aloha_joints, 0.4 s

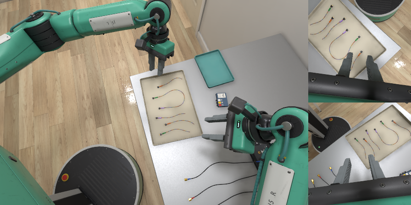R joints 57 50 -37 93 -73 108 -73, 561 -290 193, -25 54 -80, 90 44 2, 39. L joints 79 8 -71 63 -86 103 -127, 642 -20 132, -33 -17 -93, 1 98 -18, 31. Torso joints 586. Camera 401 -262 685, 23 27 -93, 65 -76 -6
[1.371, 0.147, -1.242, 1.102, -1.509, 1.799, -2.211, 0.28, 0.988, 0.867, -0.650, 1.628, -1.277, 1.878, -1.272, 0.35, 0.586]

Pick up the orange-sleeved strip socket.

[1.401, -0.006, -1.374, 0.899, -1.592, 1.827, -2.521, 0.28, 1.105, 0.785, -0.935, 1.491, -1.174, 1.867, -1.499, 0.27, 0.586]
